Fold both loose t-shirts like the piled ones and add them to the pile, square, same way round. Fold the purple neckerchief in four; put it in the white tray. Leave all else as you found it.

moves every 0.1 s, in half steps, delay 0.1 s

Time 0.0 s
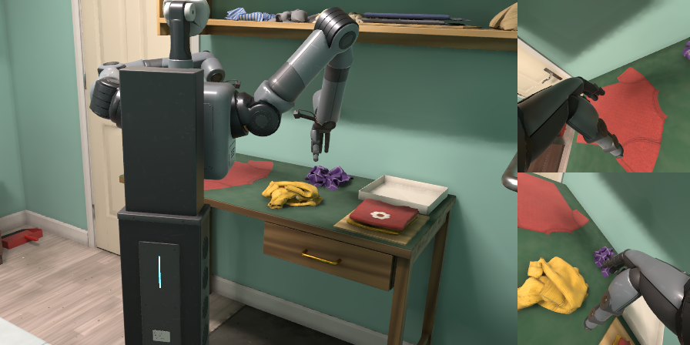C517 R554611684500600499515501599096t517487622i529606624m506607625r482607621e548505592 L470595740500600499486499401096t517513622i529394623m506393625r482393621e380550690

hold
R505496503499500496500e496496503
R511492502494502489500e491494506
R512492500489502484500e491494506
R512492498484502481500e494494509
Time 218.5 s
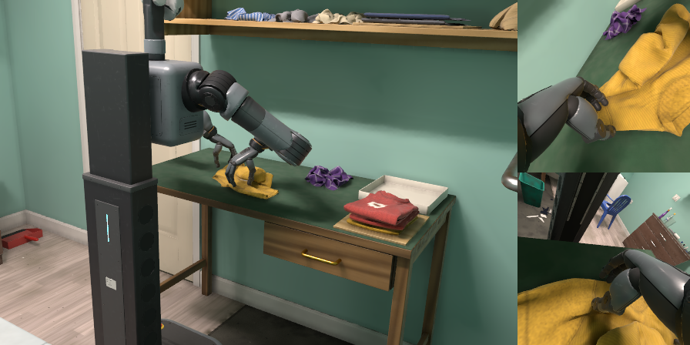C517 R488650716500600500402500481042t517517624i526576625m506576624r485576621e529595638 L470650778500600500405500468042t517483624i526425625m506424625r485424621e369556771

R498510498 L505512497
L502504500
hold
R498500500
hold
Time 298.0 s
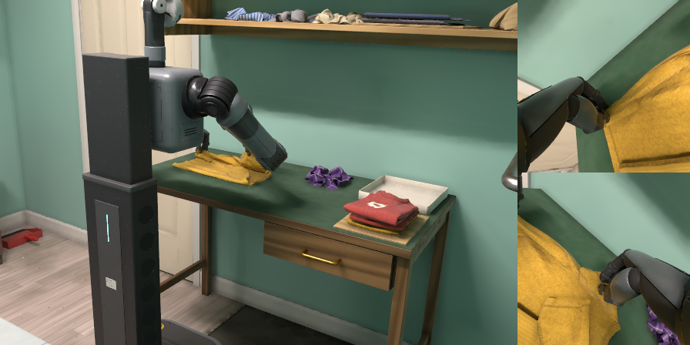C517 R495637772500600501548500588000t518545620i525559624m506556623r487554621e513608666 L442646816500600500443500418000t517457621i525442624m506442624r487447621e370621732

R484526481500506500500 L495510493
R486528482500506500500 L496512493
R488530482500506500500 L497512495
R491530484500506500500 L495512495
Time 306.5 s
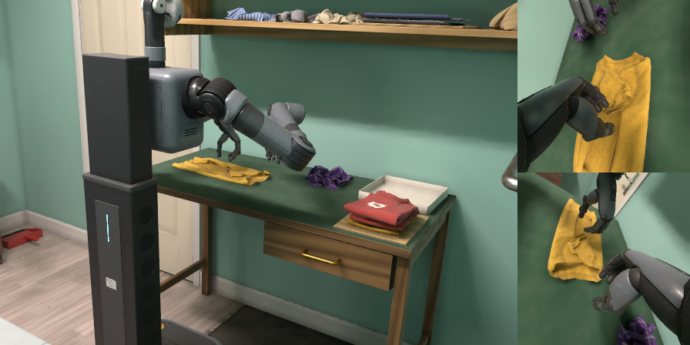C517 R522632740500600498454502589040t517519624i526575625m506575625r485575621e532596633 L472637766469595497406469490032t517477623i526429624m506429624r485429621e388617738

R531502512502472500500 L519518484
R523506514500478500500 L512524489500504500500
R513508514500480500500 L507530493
R509506513500482500500 L503532495
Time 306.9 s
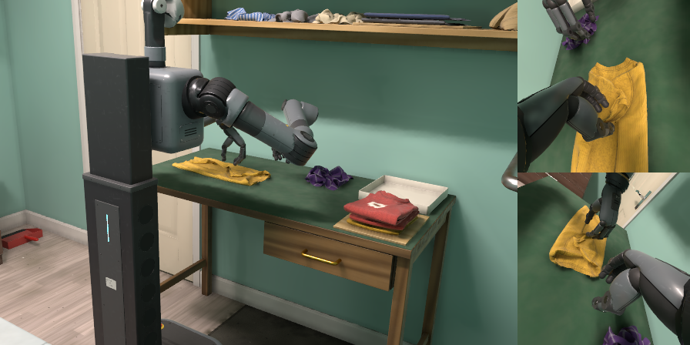C517 R529633743499600500436500577040t517519624i526575625m506575625r485575621e533594639 L477641762469595500405469498032t517477623i526429624m506429624r485429621e390617737

R509506513500482500500 L502534498
R506506511500482498500 L502532500
R504504507 L502518500
L500506500
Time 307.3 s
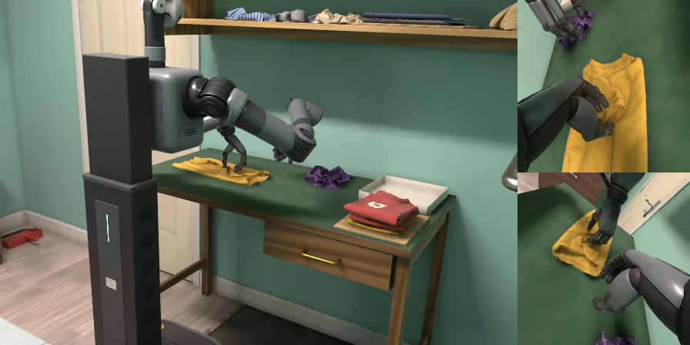C517 R531634745500600500426500568040t517519624i526575625m506575625r485575621e533593645 L477648761469595500405469498032t517477623i526429624m506429624r485429621e389618736

R500500498500500500500
hold
hold
L488500500
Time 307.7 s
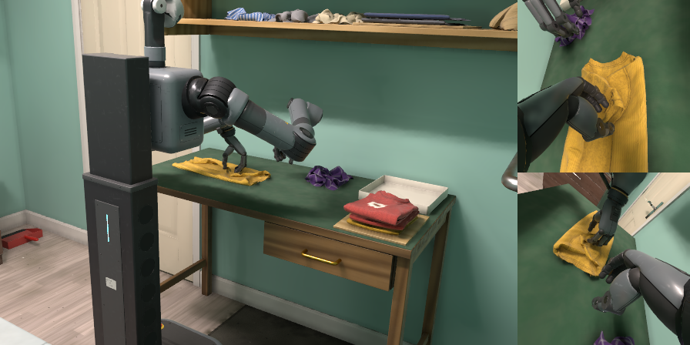C517 R531634745500600500425500566040t517519624i526575625m506575625r485575621e533593646 L477649761469595500405469498032t517477623i526429624m506429624r485429621e389619736

L476500501
L469500500
L469500500
L469502500
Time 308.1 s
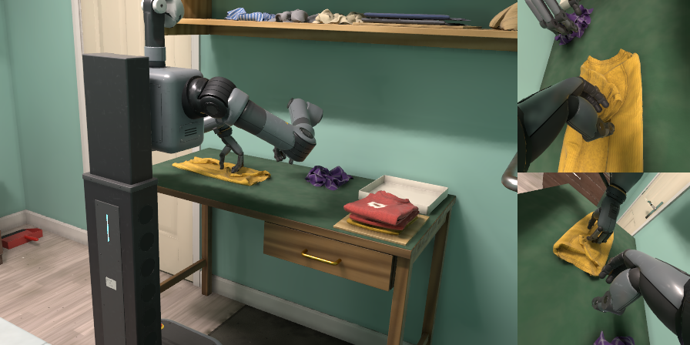C517 R531634745500600500425500567040t517519624i526575625m506575625r485575621e533593646 L474649762469595500405469498032t517477623i526429624m506429624r485429621e385619735

L472500502
L472500502
L471500500
L471502500
